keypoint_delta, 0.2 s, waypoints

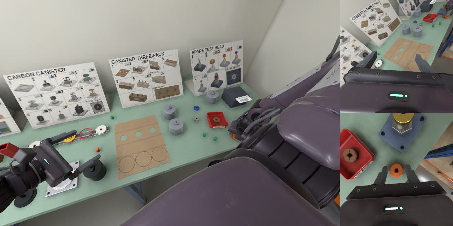R 358 629 380, 19 93 31, 85 0 -53, 52. L -286 415 210, 42 45 79, 74 34 -58, 110. Base. Camera 653, 0 76 65, 100 0 0

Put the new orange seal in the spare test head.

R499507500501500500501500500 L500500500500500501500500500 B500500500
